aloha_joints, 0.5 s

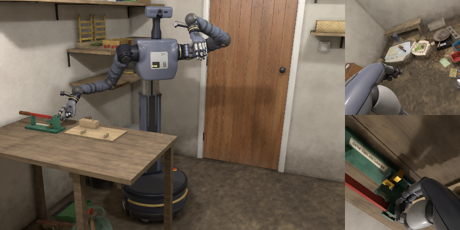R joints -43 10 62 111 55 -46 162, 189 -666 889, 80 -60 -7, -6 3 -100, 9, tips 15 35 124, 23 60 125, 5 58 125, -10 43 56, -22 42 51. L joints 109 26 -74 93 74 -98 64, 560 69 1280, 0 0 -100, -100 0 0, 96, tips 15 12 123, 21 -106 124, 4 -106 125, -13 -107 122, -28 -104 102. Torso joints 745. Base. Camera 2286 -678 1522, -90 32 -30, 33 94 2
[1.907, 0.451, -1.298, 1.620, 1.298, -1.714, 1.112, 1.00, 0.015, 0.012, 0.123, 0.021, -0.106, 0.124, 0.004, -0.106, 0.125, -0.013, -0.107, 0.122, -0.028, -0.104, 0.102, -0.754, 0.169, 1.086, 1.931, 0.954, -0.795, 2.830, 0.09, 0.015, 0.035, 0.124, 0.023, 0.060, 0.125, 0.005, 0.058, 0.125, -0.010, 0.043, 0.056, -0.022, 0.042, 0.051, 0.745, 0.000, 0.000, 0.000]

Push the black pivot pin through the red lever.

[1.907, 0.449, -1.299, 1.618, 1.297, -1.714, 1.112, 1.00, 0.015, 0.012, 0.123, 0.021, -0.106, 0.124, 0.004, -0.106, 0.125, -0.013, -0.107, 0.122, -0.028, -0.104, 0.102, -0.742, 0.185, 1.084, 1.919, 0.944, -0.800, 2.837, 0.00, 0.015, 0.051, 0.119, 0.022, 0.051, 0.122, 0.005, 0.049, 0.120, -0.010, 0.043, 0.056, -0.021, 0.041, 0.052, 0.745, 0.000, 0.000, 0.000]
